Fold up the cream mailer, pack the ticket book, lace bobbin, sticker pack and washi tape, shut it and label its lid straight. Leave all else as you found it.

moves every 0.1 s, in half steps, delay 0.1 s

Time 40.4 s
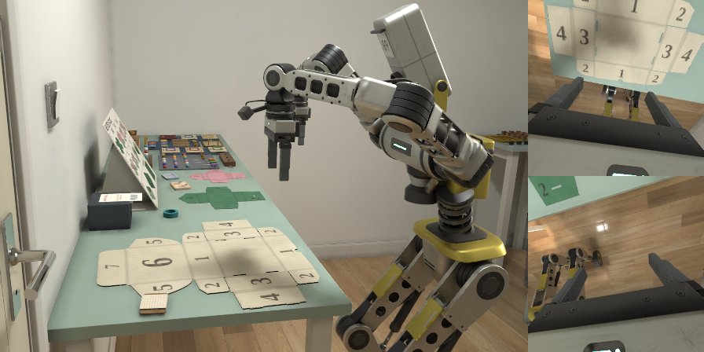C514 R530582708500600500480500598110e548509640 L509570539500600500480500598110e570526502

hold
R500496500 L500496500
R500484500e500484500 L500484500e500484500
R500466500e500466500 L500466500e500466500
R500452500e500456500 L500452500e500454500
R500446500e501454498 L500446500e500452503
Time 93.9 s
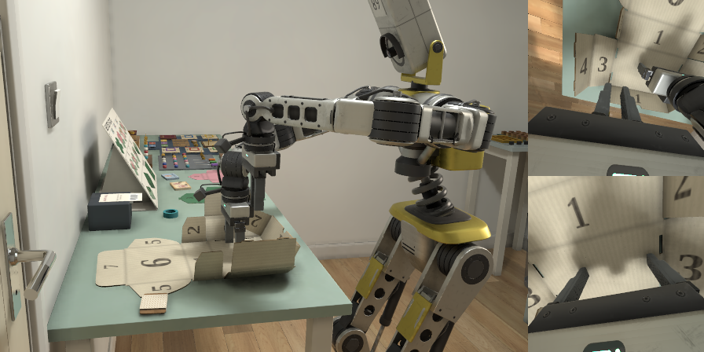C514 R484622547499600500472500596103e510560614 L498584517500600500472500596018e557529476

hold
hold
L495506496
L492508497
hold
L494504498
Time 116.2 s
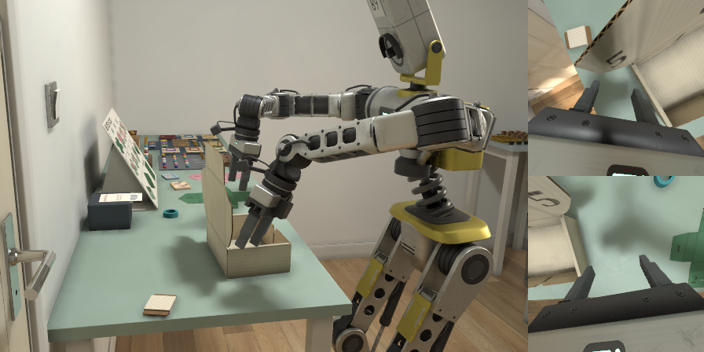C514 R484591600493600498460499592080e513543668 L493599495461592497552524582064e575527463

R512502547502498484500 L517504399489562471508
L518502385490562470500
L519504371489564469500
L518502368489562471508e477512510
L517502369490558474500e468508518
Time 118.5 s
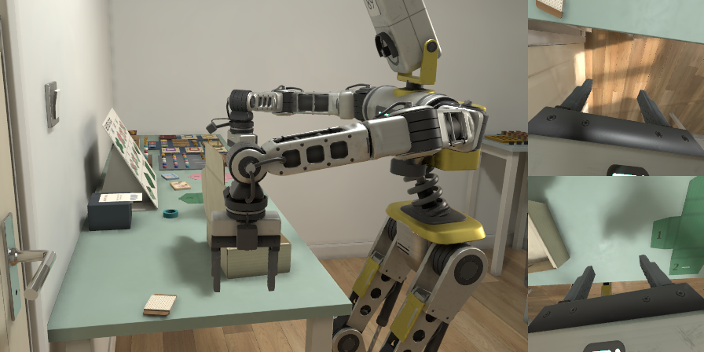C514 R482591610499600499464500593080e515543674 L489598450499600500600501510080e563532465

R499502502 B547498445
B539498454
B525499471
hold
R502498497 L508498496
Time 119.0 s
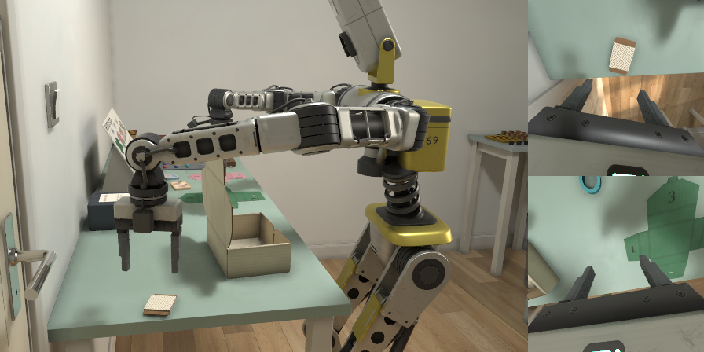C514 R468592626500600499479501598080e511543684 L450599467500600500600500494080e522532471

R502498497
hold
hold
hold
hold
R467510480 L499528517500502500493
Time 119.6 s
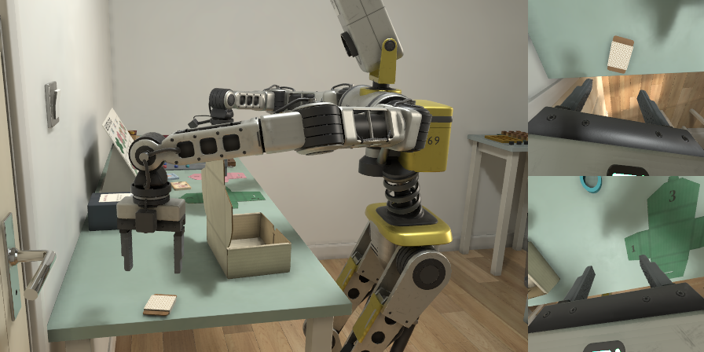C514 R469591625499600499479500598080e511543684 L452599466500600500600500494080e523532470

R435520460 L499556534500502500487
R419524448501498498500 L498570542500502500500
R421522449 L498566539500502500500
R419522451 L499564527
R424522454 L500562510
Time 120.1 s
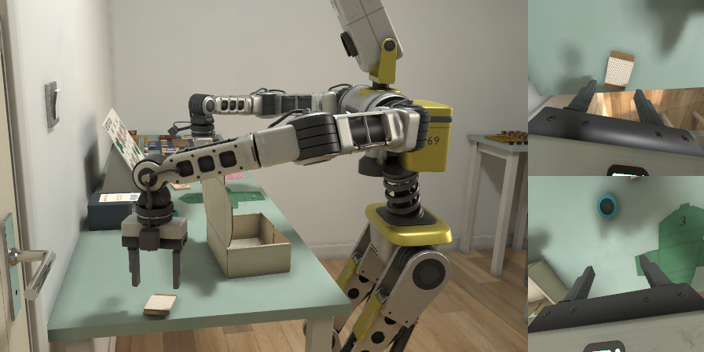C514 R452596614500600500478500598080e499546665 L451613475500600500600500492067e520540472

R452514471 L500550500
R484506488 L501530498502502501478e494512505
R498500499 L502512501
hold
hold
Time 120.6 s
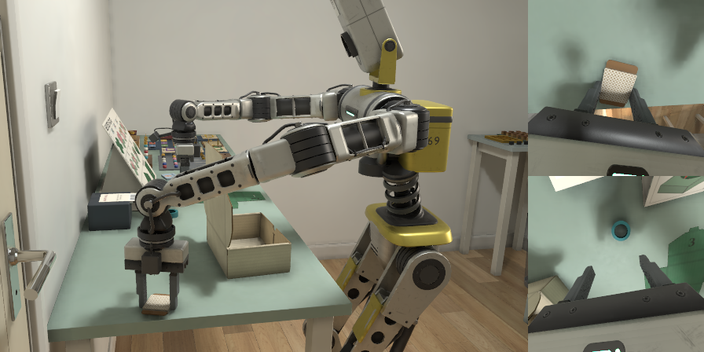C514 R444599609500600500478500598080e496547659 L452622475500600500600500492049e520543473

L500502500500500500495
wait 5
L500494500
L500452500
L498406499500498500500
L500388500500494500500
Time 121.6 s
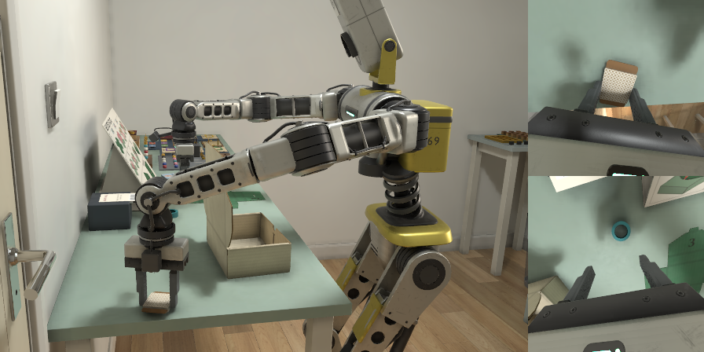C514 R443599609500600500478500598080e496547659 L451619475500600500600500492049e520541472

L506402499500486500500e514446488
L528438499500462500500
L556470500501440498500
L590488498501430498500
L614490499501428498500
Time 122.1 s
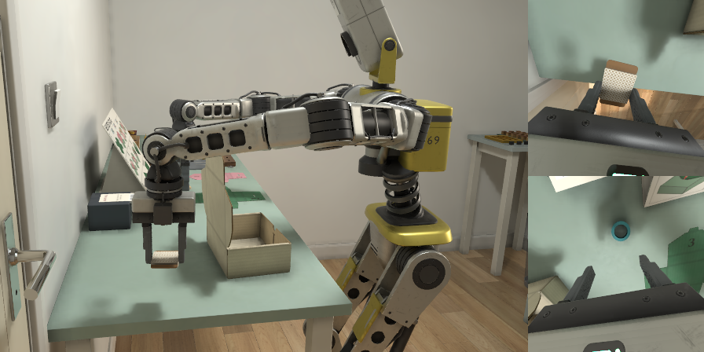C514 R443599609500600500478500598080e496546659 L459598475499600500597501524049e533529462

L634492500501428498500e618494435
L644494500501428498500e627506444
L646496501500428497500
L637498502500428497500
L617500502501428498500
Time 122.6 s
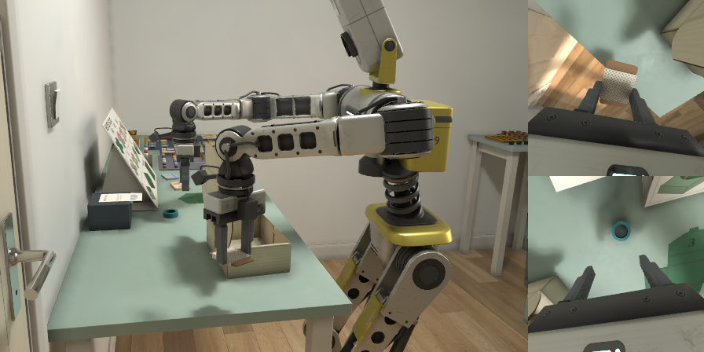C514 R444599609500600500478500598080e496546659 L492596475499600500567501574049e559530450

L590500504501430498500
L557500511501440498500
L527500521500452497500
L508500542500464497500
L496500568500470500500
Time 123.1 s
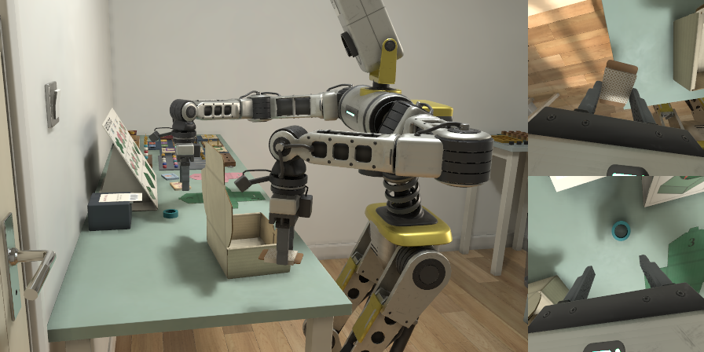C514 R444598609500600500478500598080e496546659 L512596478500600500517500599049e578538447

L486500597500472500500
L478500617500472500500e394448517
L471500636500472500500
L465498650502472501500
L459500665503472500500e335450590
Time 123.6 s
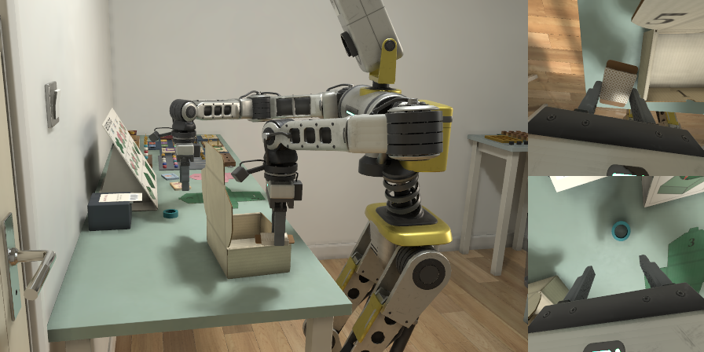C514 R444598609500600500478500598080e496546659 L507595508500600499488501599049e546525455

L457500661503474500500e349460608
L473500608502482501500
L490500543
R501498498
hold
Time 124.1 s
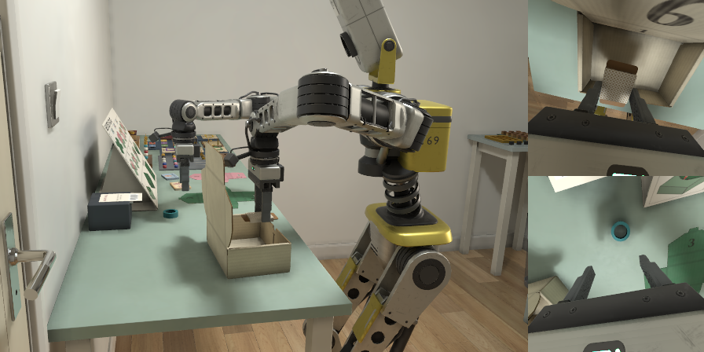C514 R444598609500600500478500598080e496546659 L501596535500600499473500596049e525520470

hold
hold
hold
hold
hold
R480528503500498500491 L475518490500498500500
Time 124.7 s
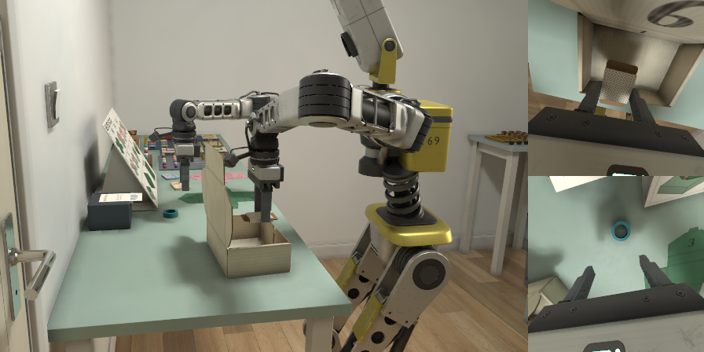C514 R443599609500600500478500598080e496546659 L500596535500600500473500596049e526520470

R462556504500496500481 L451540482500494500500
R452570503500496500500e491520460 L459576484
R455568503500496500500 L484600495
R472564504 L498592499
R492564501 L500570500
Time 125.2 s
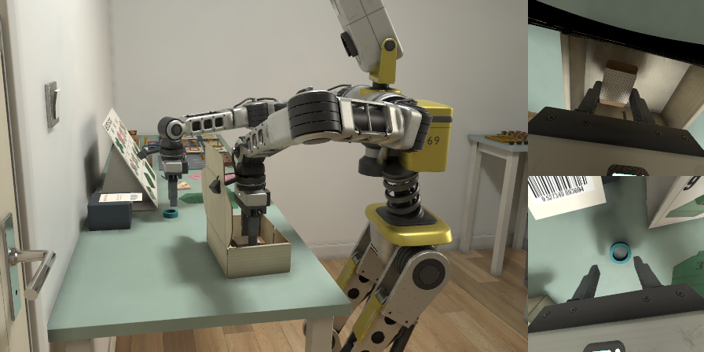C514 R434615610501600500475500597061e494552649 L493614532500600499470501595049e521530472

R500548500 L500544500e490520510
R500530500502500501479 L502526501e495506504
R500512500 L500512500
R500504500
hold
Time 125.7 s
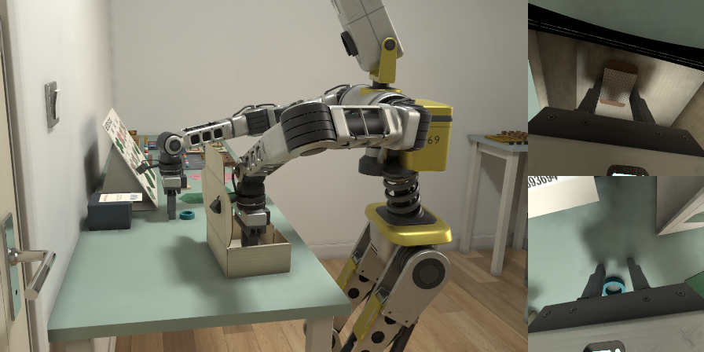C514 R434622610500600500475500597040e494556647 L493621532500600500470500595049e519533473

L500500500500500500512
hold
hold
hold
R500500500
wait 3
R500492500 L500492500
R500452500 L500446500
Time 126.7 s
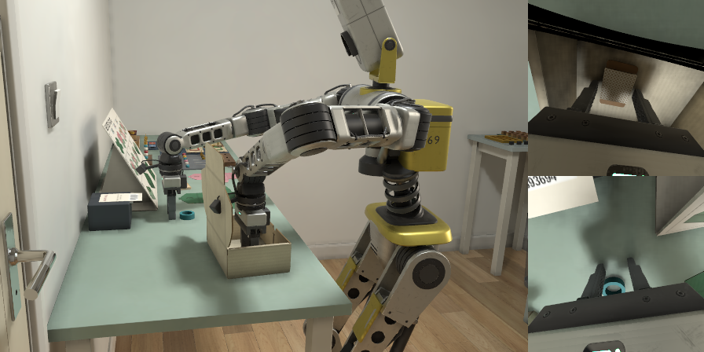C514 R433622610500600500475500597040e494555647 L493621532500600500470500595061e520533473

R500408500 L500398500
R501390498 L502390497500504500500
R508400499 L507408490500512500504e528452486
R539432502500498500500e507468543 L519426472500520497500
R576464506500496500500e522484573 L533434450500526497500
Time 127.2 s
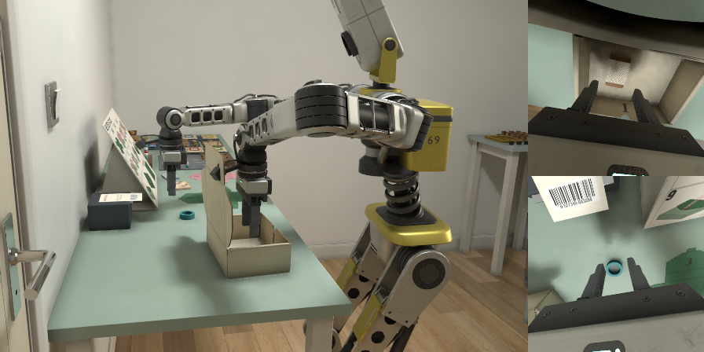C514 R435600610499600500475500597040e494545654 L494598530499600500476500597065e527521468

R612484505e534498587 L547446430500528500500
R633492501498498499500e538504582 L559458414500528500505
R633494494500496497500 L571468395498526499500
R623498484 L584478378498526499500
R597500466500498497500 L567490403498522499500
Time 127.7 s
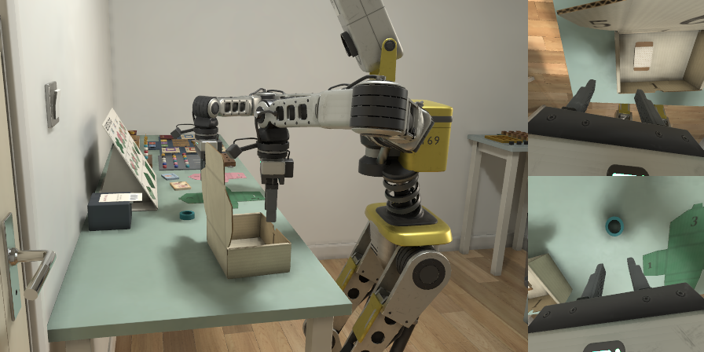C514 R462596610499600500472499596040e502545671 L507586512499600500498500600070e550523454

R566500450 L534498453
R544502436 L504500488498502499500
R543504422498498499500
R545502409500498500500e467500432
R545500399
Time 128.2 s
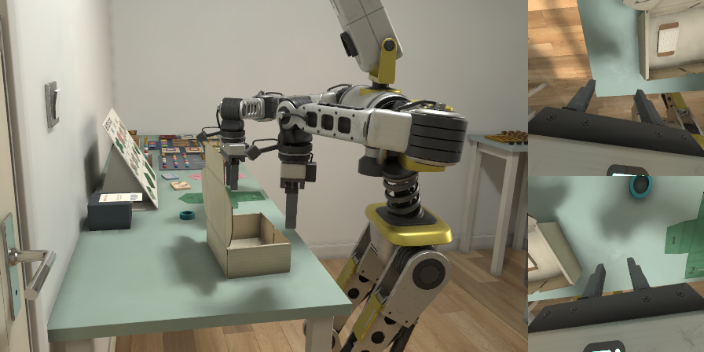C514 R480595596500600500471500596040e499547666 L516585499500600500508500600070e567531448

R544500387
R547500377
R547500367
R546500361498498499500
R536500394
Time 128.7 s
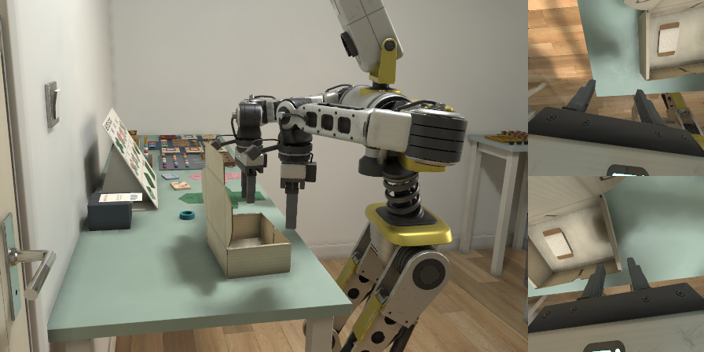C514 R493596562500600501471499596040e491548630 L516585499500600500508500600070e567531448

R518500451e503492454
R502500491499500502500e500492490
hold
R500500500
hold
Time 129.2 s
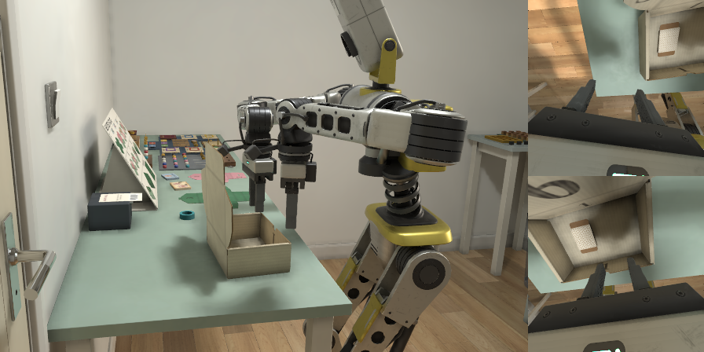C514 R497596552500600500470500595040e492547623 L516585499500600500508500600070e567531448

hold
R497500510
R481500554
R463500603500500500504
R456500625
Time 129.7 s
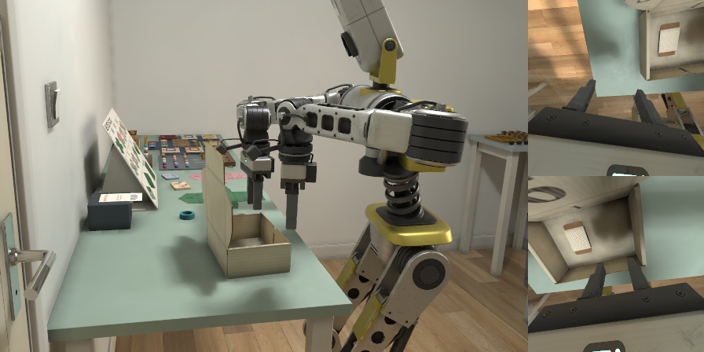C514 R493596563500600500470500595040e491548635 L516585499500600500507500600070e567531448

R457500621500500500506
R460500611
R459500605e526490594
R460500595
R458500587501500498503
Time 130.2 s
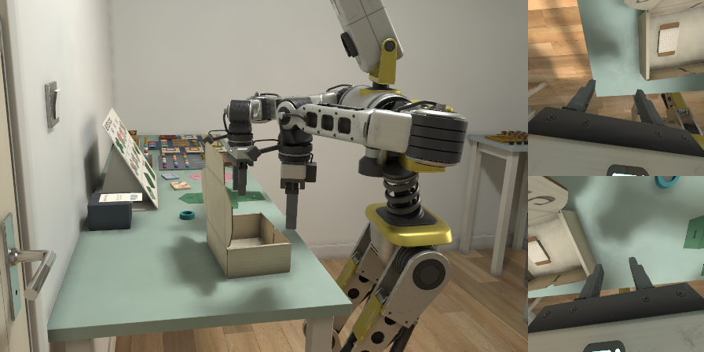C514 R482596592500600500470500595046e497547662 L516585499500600500507500600070e567531448

R462500579 L500500500
R459500572500500500514
R448502558
R432508546502500501517
R408514530
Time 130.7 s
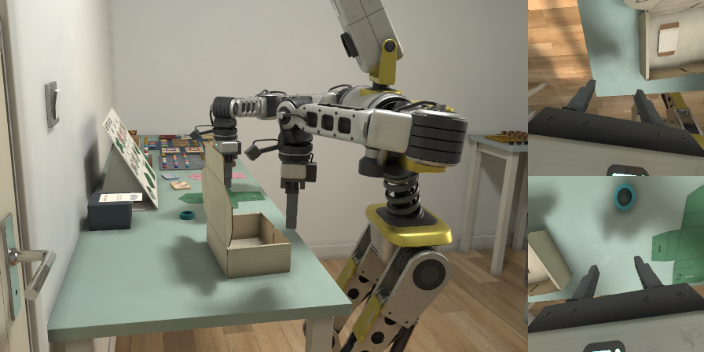C514 R469596609500600500470500595080e503546673 L516585499500600500507500600070e567531448

R397518516e478498463
R431512505
R473504499
hold
hold
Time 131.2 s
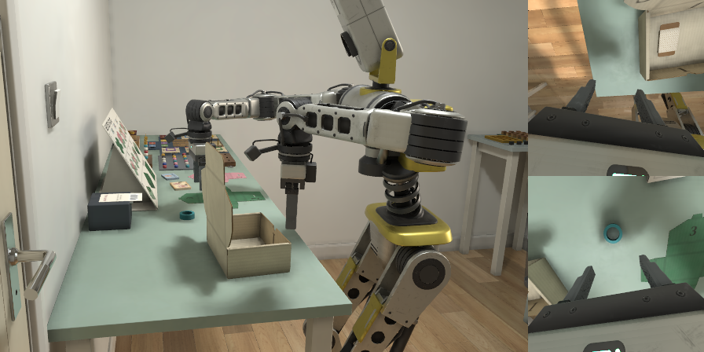C514 R455599612500600500470500595080e500546668 L516585499500600500508500600070e567531448

hold
hold
hold
R500498500
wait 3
R484528495500500500491
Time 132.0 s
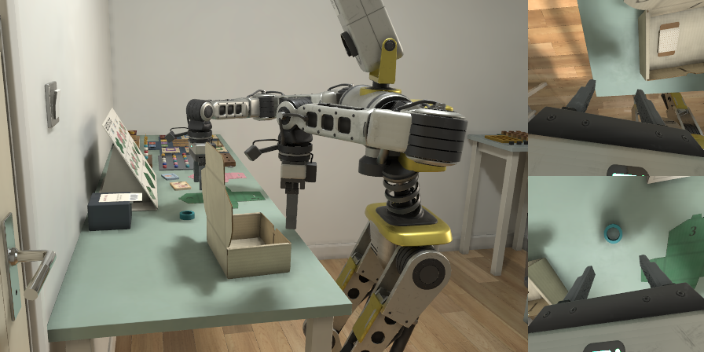C514 R455598611500600500470500595080e500546668 L516585499500600500507500600070e567531448

R466556489500500500481
R457570487
R459568488
R475566493
R491562498
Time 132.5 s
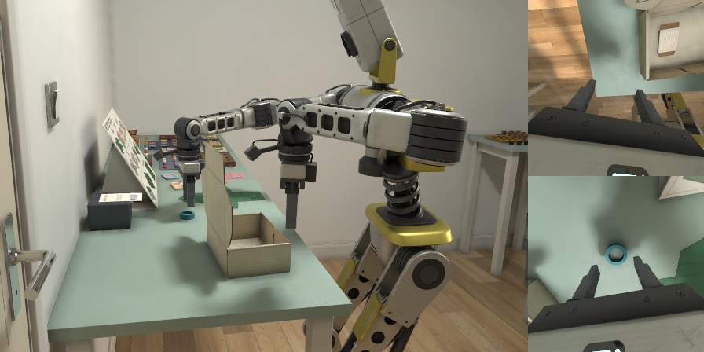C514 R446615609500600500470500595061e497553659 L516585499500600500507500600070e567531448

R500548500
R500532500
R500514500
hold
hold
